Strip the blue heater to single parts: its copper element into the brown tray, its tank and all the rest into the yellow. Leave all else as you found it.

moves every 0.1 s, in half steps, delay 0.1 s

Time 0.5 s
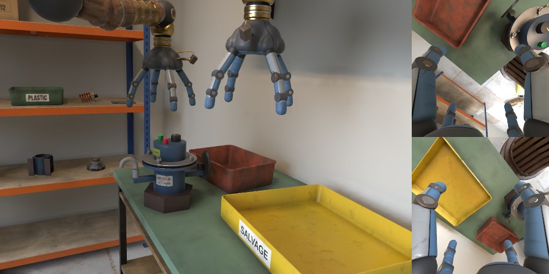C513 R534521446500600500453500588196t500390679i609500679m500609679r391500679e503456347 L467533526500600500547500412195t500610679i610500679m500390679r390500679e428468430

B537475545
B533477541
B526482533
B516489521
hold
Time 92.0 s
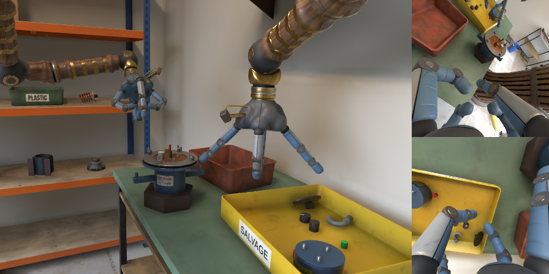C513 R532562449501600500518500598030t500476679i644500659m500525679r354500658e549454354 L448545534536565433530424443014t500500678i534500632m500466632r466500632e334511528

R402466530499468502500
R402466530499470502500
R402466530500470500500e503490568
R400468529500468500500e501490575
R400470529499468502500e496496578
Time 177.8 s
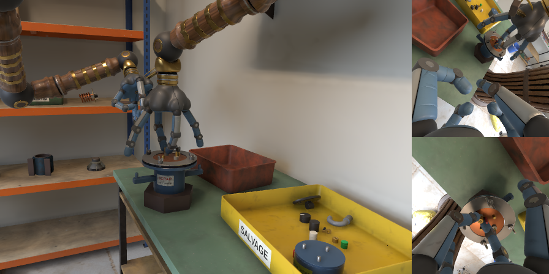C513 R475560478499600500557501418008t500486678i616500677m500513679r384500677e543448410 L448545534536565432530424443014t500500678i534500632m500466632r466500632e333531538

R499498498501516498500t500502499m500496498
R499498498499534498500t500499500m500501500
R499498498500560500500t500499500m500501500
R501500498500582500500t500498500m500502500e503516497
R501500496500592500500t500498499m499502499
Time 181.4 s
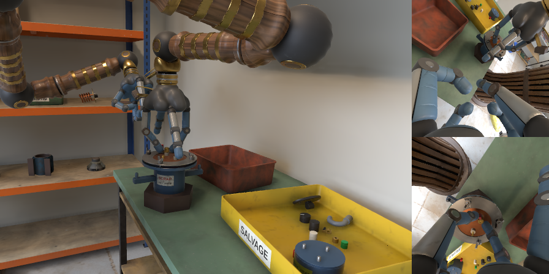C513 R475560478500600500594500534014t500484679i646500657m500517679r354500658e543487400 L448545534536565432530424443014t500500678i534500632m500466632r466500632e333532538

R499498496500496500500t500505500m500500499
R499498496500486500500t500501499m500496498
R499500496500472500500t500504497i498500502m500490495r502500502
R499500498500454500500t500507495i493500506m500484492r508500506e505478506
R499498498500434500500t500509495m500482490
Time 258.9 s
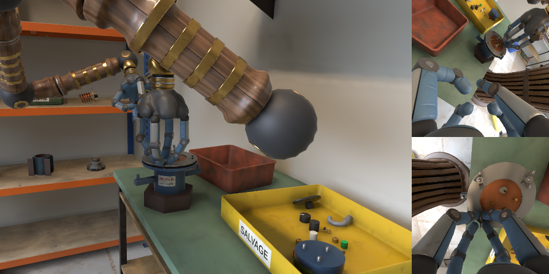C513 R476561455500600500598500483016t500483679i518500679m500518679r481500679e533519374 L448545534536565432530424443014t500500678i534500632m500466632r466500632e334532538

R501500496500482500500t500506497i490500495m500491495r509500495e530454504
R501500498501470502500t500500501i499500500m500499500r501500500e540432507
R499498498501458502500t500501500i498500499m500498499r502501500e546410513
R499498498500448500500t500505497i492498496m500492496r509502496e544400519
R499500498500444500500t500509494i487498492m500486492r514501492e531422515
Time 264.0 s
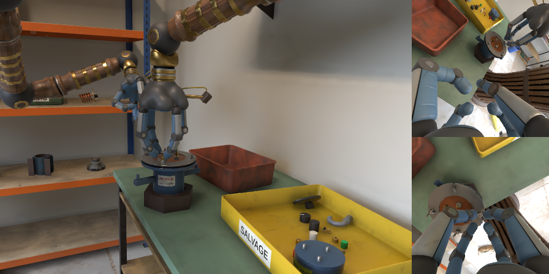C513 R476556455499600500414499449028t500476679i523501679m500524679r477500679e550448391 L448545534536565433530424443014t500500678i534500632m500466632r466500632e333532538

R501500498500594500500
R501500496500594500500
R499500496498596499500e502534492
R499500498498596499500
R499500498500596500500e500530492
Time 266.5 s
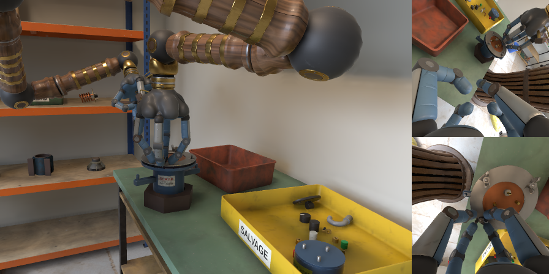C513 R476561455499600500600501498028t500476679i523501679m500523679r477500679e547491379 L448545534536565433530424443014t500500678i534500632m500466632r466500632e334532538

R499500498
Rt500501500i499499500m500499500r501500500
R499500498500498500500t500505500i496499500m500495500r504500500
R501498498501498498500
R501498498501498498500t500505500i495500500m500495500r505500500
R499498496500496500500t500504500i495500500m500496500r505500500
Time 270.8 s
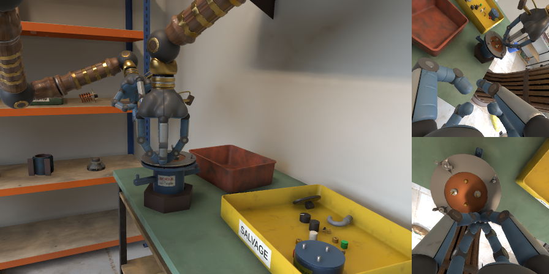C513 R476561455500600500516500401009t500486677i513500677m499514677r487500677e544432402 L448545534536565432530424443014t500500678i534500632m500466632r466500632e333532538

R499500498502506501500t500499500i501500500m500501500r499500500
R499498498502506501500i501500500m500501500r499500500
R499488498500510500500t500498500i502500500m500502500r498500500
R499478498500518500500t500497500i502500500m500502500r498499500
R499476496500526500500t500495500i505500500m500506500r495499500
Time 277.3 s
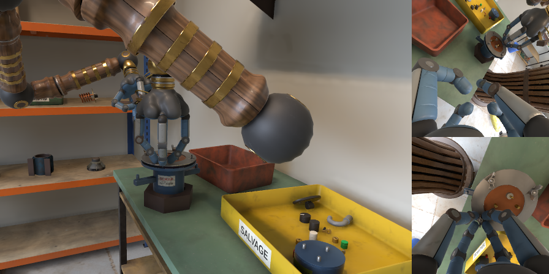C513 R476561455501600501599499516016t500482679i517500679m500518679r482500679e533520374 L448546534536565432530424443014t500500678i534500632m500466632r466500632e334532538

R501498496499436502500t500499500i499500500m500499500r501500500e547418511
R501498496499410502500t500503499i494500498m500494498r506500498
R499498498499400502500t500506497i489499494m500491495r511501494e531436509
R499500498500398500500t500509496i486499492m500487493r514501492
R501498498500400500500t500507496
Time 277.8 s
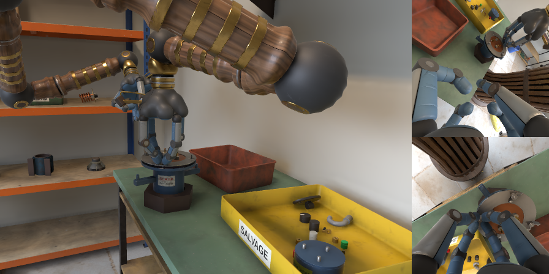C513 R476561455501600500557499582008t500486677i514501677m501513677r485498677e543500377 L448545534536565432530424443014t500500678i534500632m500466632r466500632e334532538

R501498496499400502500m499490494e522440510
R501498496499398502500r511502494
R501498498500398500500
R499500498500400500500m499492495r511503494e513450514
R499500498500400500500
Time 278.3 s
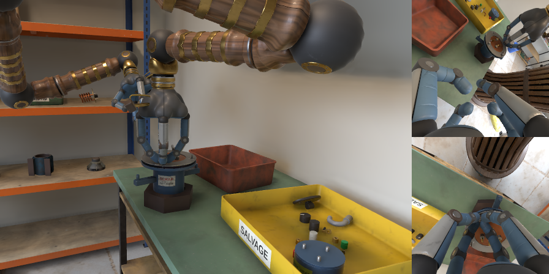C513 R476561455500600500466500594006t500486677i513501677m501511675r486498677e548485381 L448545534536565432530424443014t500500678i534500632m500466632r466500632e334532538

R501500498500400500500e511448513
R501500498500400500500
R501500498500400500500m499494497
R501500498500402500500e507452512
R501500498500404500500t500505497i490498494m498497499r509503495
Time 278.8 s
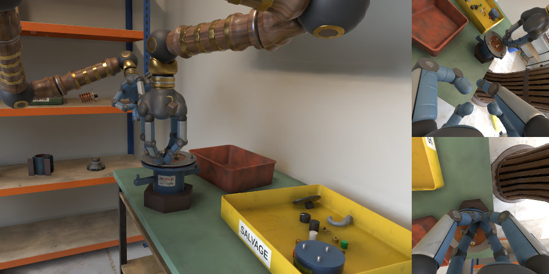C513 R476561455500600500404500527005t500486677i513501677m501510675r486498677e550471385 L448545534536565432530424443014t500500678i534500632m500466632r466500632e334532538

R501500498500404500500t500501500i496498498m498502502r504503499
R501500498502404501500e501454513
R499500498502404501500
R498502499500404500500t500502498i494498496m498500500r504503497
R498502499500404500500t500503498i493498496m498499499r506503496
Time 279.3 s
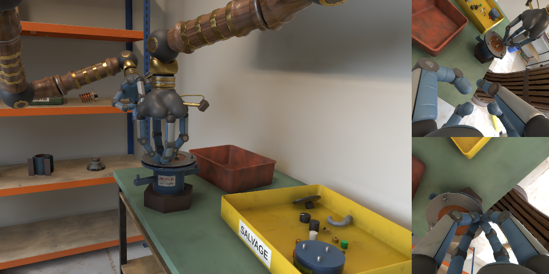C513 R476561455500600500420500440007t500486677i514501678m501512676r486498678e550459389 L448545534536565433530424443014t500500678i534500632m500466632r466500632e334532538

R499502498500404500500t500504498i491497495m498497499r506502496
R499500498500404500500t500504498i490497495m498496499r508502496e495462517
R499500498500404500500i490497494m498496498r508502495
R499502498502404501500
R499502498502422501500t500504498e495472511
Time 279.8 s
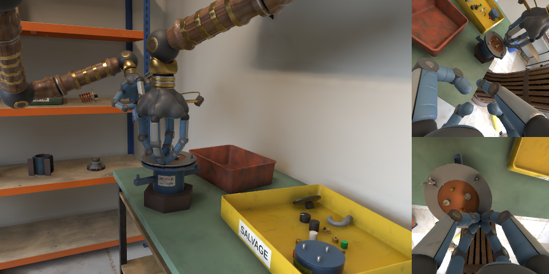C513 R476561455500600500499500400006t500486676i514501677m501511675r486498677e549449393 L448545534536565432530424443014t500500678i534500632m500466632r466500632e334532538

R498500499500460500500m498497499
hold
hold
hold
R499502498501504502500t500502499i495498497m499498499r505501498
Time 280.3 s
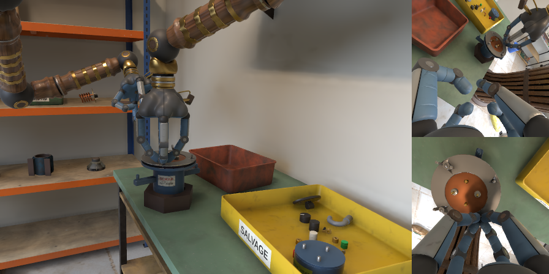C513 R476560455501600500517500401006t500487676i513501677m501512676r486499677e548446395 L448545534536565432530424443014t500500678i534500632m500466632r466500632e334532538

R499502498501506502500t500501500i499500500m500499500r501500500
R499502498502508501500t500499500i501500500m500501500r499500500
R499500498500508500500t500498500i502500500m500502500r498500500
R499490498500512500500t500497500m499503500r497500500
R499480498500518500500t500497500i502500500m499503500r497500500
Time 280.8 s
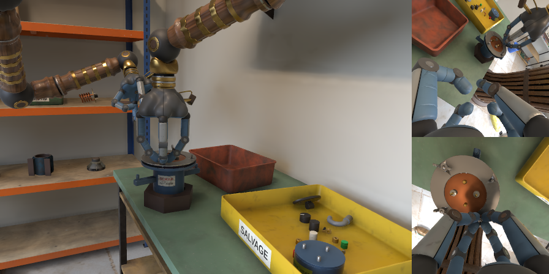C513 R476560455500600500510500400011t500484677i516501677m502514676r484498677e549447394 L448546534536565432530424443014t500500678i534500632m500466632r466500632e333532538

R499476498500526500500t500495500i505499500m499507501r495501500
R499480498500538500500t500494501i506499501m499507502r495501501
R501488496500560500500i506499501m499507502r495501501
R501496498500582500500t500497502r496501502e505520489
R499500498500594500500m500502501
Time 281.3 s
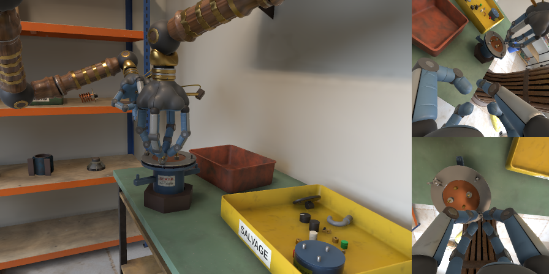C513 R476556455499600500462500407026t500477678i522500678m500522678r478499678e550449391 L448545534536565433530424443014t500500678i534500632m500466632r466500632e333532538

R499500498500598500500t500499501m500501501
R499500498500598500500m500501501
R499500498500598500500e505532489
R499500496500598500500
R501498498500598500500
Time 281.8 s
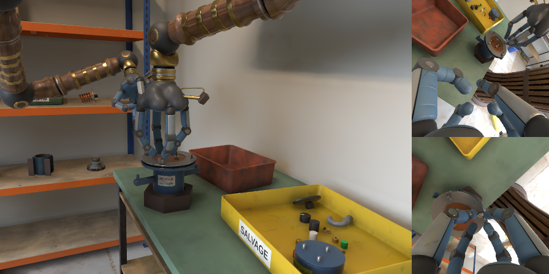C513 R476556455499600501403500475028t500477679i523500678m500524679r477500679e551458387 L448545534536565433530424443014t500500678i534500632m500466632r466500632e334532538

R499498498500598500500e501536490
R499500496500598500500
R499500498500598500500e498534493
R499500498499598502500
R501500498499598502500
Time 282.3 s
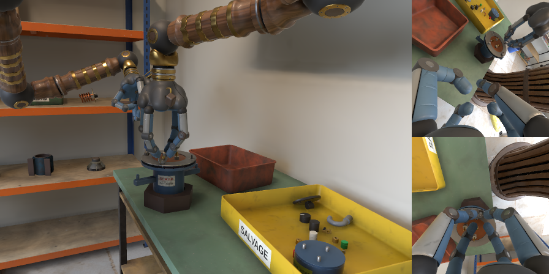C513 R476556455499600501423499563028t500477679i523500678m500524679r477500679e551468384 L448545534536565433530424443014t500500678i534500632m500466632r466500632e334532538

R501500498500598500500e496540491
R499500498498598499500
R499500498498598499500
R499500498500598500500e495540488
R499498496500598500500
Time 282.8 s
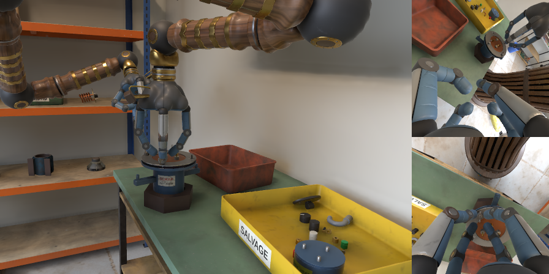C513 R476556455499600500505500600028t500477679i523500678m500524679r477500679e549480381 L448545534536565432530424443014t500500678i534500632m500466632r466500632e334532538

R499498496500598500500
R501500498500598500500e488546492
R499500498500598500500
R499500498500598500500e486546492
R499500498500598500500
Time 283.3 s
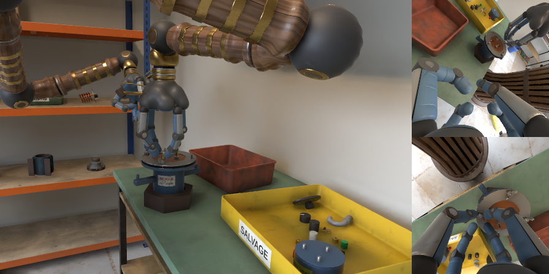C513 R476556455499600501584500555028t500477679i523500678m500524679r477500679e546493378 L448545534536565433530424443014t500500678i534500632m500466632r466500632e334532538

R499500498500594500500e484546491
R499510496500564500500
R501520498501528498500
R499522498500508500500
R499518498500502500500
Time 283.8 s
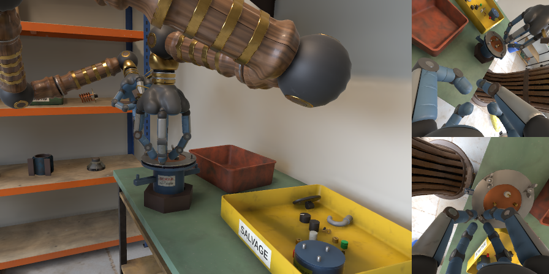C513 R476559455499600500600501508028t500477679i523500678m500524679r477500679e543502376 L448545534536565433530424443014t500500678i534500632m500466632r466500632e334532538

R501512496
hold
hold
R499498498
Rt500503500i499500501m500498500r502500500
R499498498500498500500t500505500i496500501m500495500r505500500
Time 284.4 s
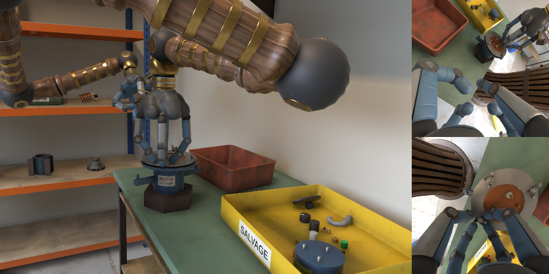C513 R476561455499600500600501508027t500477679i523500679m500524679r477500679e543502376 L448545534536565432530424443014t500500678i534500632m500466632r466500632e334532538

R497496497501496498500t500505500m500495500
R499496498501496498500t500505500i494500500m500494500r506500500
R499498498500496500500t500502499i496500498m500497499r503500499
R501500498500484500500t500505497i492500496m500492496r508500496
R499500498500466500500t500501499i498500499m500498499r502500499e510476507
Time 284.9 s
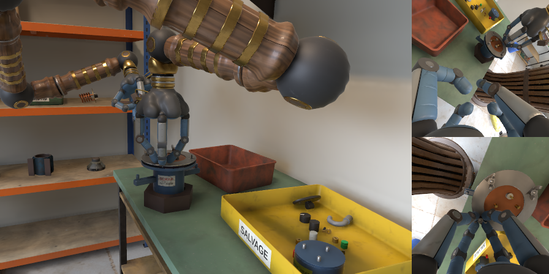C513 R476561455500600500599500515014t500484678i516500678m500517679r484500678e543501377 L448545534536565432530424443014t500500678i534500632m500466632r466500632e334532538

R499498498500438500500t500504499i494500498m500493497r506500497
R499498498500414500500t500507497i491500496m501489495r510500495
R499498498500402500500t500509495i487500493m501485492r514500492e517444513
R499498498500398500500i489500494m502487493r513500493
R499500498500398500500t500507496i491500495m502489494r512500494
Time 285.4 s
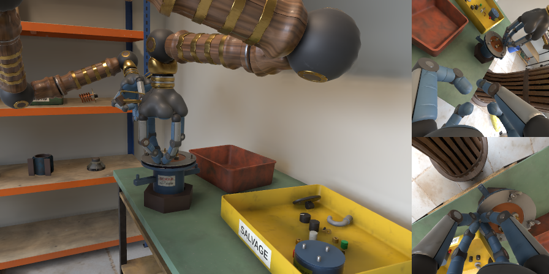C513 R476561455501600500559499581009t500486677i512500677m498514678r486500677e547488380 L448545534536565432530424443014t500500678i534500632m500466632r466500632e334532538

R501498498499400502500m502490494r511500494e513446512
R499498498499400502500
R499500498500400500500t500506497i492501495m502491495
R499500498500400500500e506452516
R499500498500402500500i493501496m503492496r510500495
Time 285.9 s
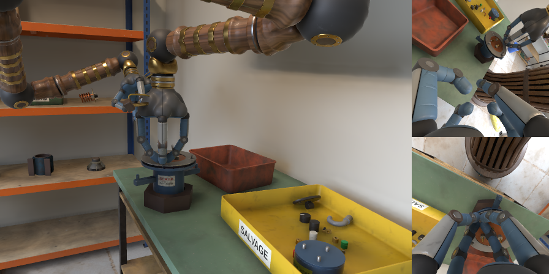C513 R476560455500600500468500595009t500486678i512500677m499514677r486500677e550474384 L448545534536565432530424443014t500500678i534500632m500466632r466500632e334532538

R501500498500404500500r509500495
R501500498499404502500t500506497i493501496m502493496e503458511
R498500499499404502500t500505497
R498500499500404500500i494501497m502494497r508499496e502458515
R499500498502404501500r507499496
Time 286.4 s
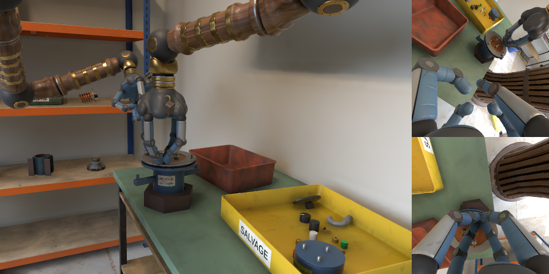C513 R476560455500600500405500532009t500486678i513499677m499514677r486500677e550462389 L448545534536565433530424443014t500500678i534500632m500466632r466500632e334532538

R499500498500404500500i493502496e497460516
R498500499500404500500
R498500499500404500500
R499500498502404501500t500507497i492502496m502493496r508499496e494466513
R499500498501404502500t500507496i491502495r509499495
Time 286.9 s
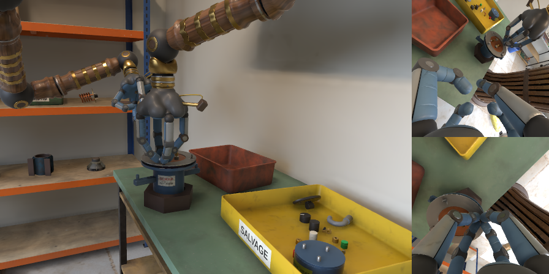C513 R476560455501600500417501445009t500486678i513500677m500514678r486500677e549452393 L448546534536565432530424443014t500500678i534500632m500466632r466500632e334532538

R499500498499404502500m502492495e494466513
R498500499500404500500t500506497i492501496m502493496r508499496
R498500499500404500500r507498496e493464519
R499500498500404500500r508498496
R499500498502412501500m501493496
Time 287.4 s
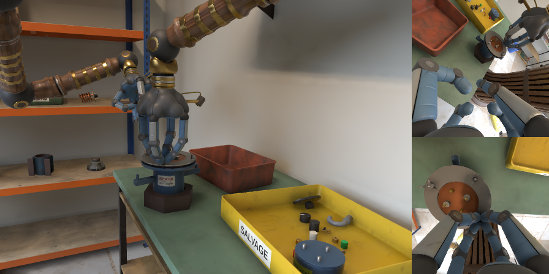C513 R476560455500600500493500400009t500487677i513500677m500514678r486500677e547442397 L448545534536565432530424443014t500500678i534500632m500466632r466500632e333532538

R499496498502448501500t500505497i493501496r507497496
R499492498500484500500t500504498i494501497m501494497r506497497
R499486498i495502497m501495498r505497497
R499482498t500503498i496502498m502497498r504497498
R499480496t500502499i498502499m502498499r502497499
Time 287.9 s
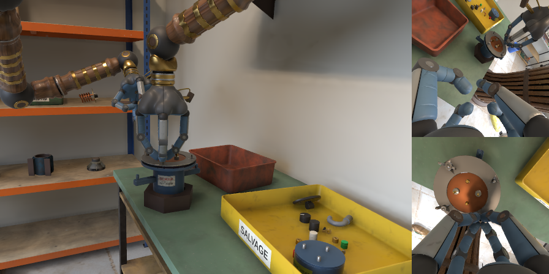C513 R476558455500600500516500401009t500486678i513500677m500515678r486500678e547439397 L448545534536565432530424443014t500500678i534500632m500466632r466500632e333532538

R499482496m502499499e500482494
R501490498t500502499
R501496498
hold
hold
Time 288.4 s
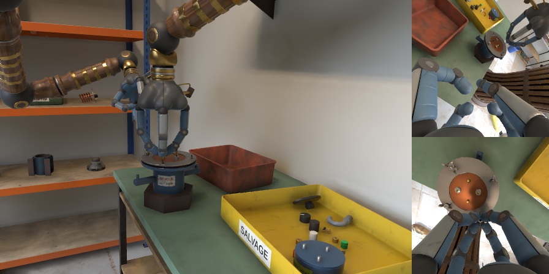C513 R476555455500600500516500401010t500486678i514500677m500515678r485500678e546436397 L448545534536565432530424443014t500500678i534500632m500466632r466500632e333532538

hold
R499500498500502500500
R499500498500514500500t500501499i499501499m501499499r501499499
R501500496502534501500t500499500i501500500m500501500r499500500
R501500496502560501500
R499500496500582500500t500498500i502500500m500502500r498500500e507522492
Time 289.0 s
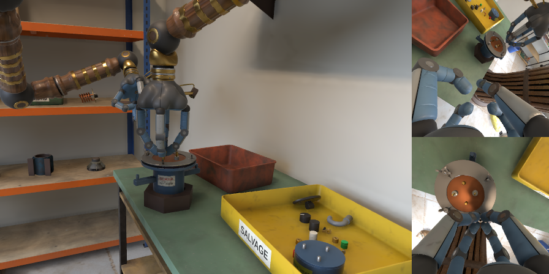C513 R476556455500600500490500401012t500485678i515500677m499516678r484500678e547439395 L448545534536565432530424443014t500500678i534500632m500466632r466500632e334532538

R499500498500592500500t500498500i502500500m500503500r498500500
R499498498500594500500t500496500i504500500m500504500r496500500e507526490
R499498498500594500500t500494501i506500501m500506501r494500501
R499500498500594500500t500494501i506500501e507524490
R501500496500594500500i505500502r496500501
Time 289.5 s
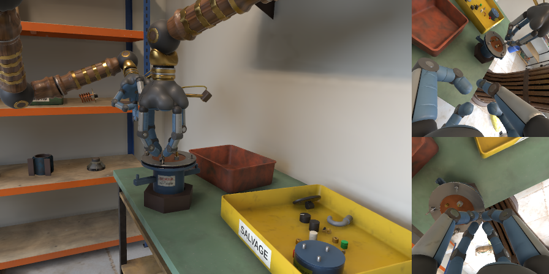C513 R476556455500600500416500445024t500479679i520500678m499522678r479500678e549446392 L448545534536565432530424443014t500500678i534500632m500466632r466500632e333532538

R501498498500592500500t500498500i503500501
R499500498500594500500e505532489
R499500498500596500500i501500500
R499500498500598500500e503534490
R499500498500598500500
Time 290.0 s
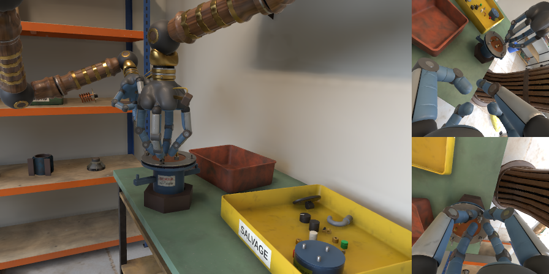C513 R476556455500600501405500532027t500477679i523500679m499523679r477500679e550454389 L448545534536565433530424443014t500500678i534500632m500466632r466500632e333532538

R499500496500598500500e503530488
R499498496500598500500
R499498498500598500500
R501500498498598499500e500534494
R501508498500572500500
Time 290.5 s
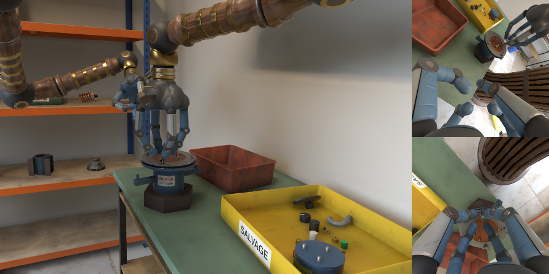C513 R476556455500600500470500595027t500477679i523500679m499523679r477500679e551464386 L448545534536565433530424443014t500500678i534500632m500466632r466500632e334532538

R499516498500532500500
R499522496
R499520498
R499514498
Rm501502501
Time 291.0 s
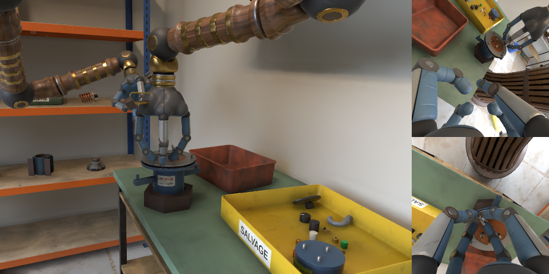C513 R476560456500600500484500599025t500477679i523500679m499521677r477500679e551468386 L448545534536565433530424443014t500500678i534500632m500466632r466500632e333532538

R500508494500500500500m501504502
Rm501505503
Rm500506504
Rm500507505
R499504496t500495500i505500500m500513505r494500500
R499500498m500515505
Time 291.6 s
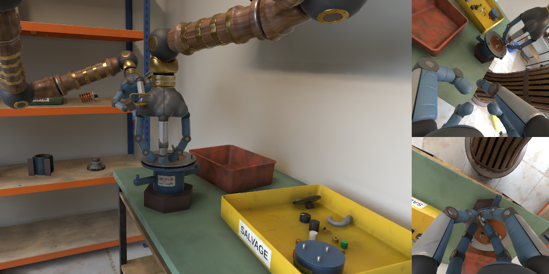C513 R476560455500600501484499599025t500477679i523500679m500520677r477500679e551468385 L448545534536565432530424443014t500500678i534500632m500466632r466500632e334532538

R498496499496500499500i505500500m500516505
R499494502t500498500m501515504
R499488502m500503500
R498480501m500495498
R497478503m500493498
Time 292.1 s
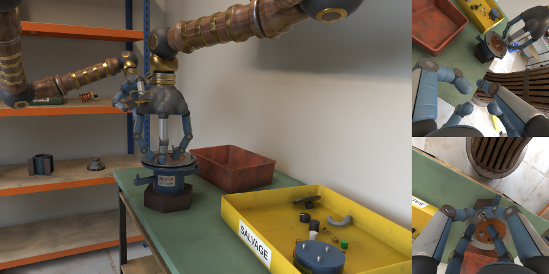C513 R476558456500600499484501599045t500471679i529500679m500536681r471500679e550467387 L448546534536565432530424443014t500500678i534500632m500466632r466500632e334532538

R497476503
R499480502m500497499
R500484500
R499490498
hold
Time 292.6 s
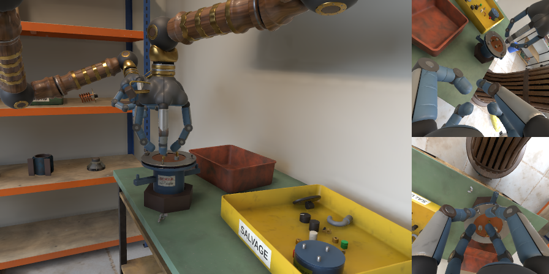C513 R476553457500600499484501599039t500471679i529500679m500529679r471500679e550464388 L448545534536565432530424443014t500500678i534500632m500466632r466500632e334532538

hold
hold
R504496516500520500500t500505500i495500500m500495500r505500500e497502512
R507494533500544500500e497504518
R508492538500564500500i495500500m500495500r505500500e494514519
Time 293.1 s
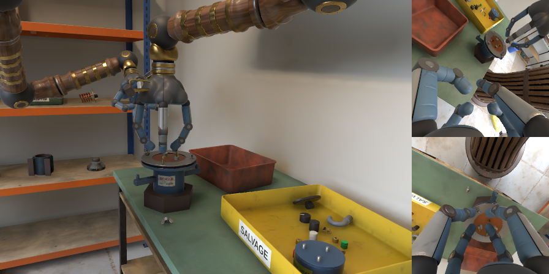C513 R476552460500600499495501600035t500473679i527500679m500527679r473500679e550464390 L448545534536565433530424443014t500500678i534500632m500466632r466500632e334532538

R508492536502576501500i497500499m500497499r503500499e494518515
R508494536502582499500t500505498i493500497m500492497r508500497
R506494535501582498500t500501500i498500499m500498499r502500499
R506494535500582500500t500504498i494500497m500494497r506500497
R508494536502582501500t500499501i502500501m500502501r498500501e494518515
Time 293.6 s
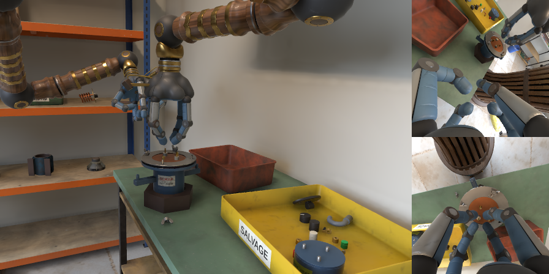C513 R478550471500600499563501577023t500478678i520500677m500520677r480500677e548471395 L448545534536565433530424443014t500500678i534500632m500466632r466500632e334532538

R508494536502582499500t500501499i499500499m500498499r502500499e492512521
R506492535501582498500t500504498i494500497m500494497r506500497e491516523
R506492535501582498500t500508496i488500494m500488494r512500494e492518521
R506494535502578499500i490500495e490516522
R508494538502564499500m500494497e488512526
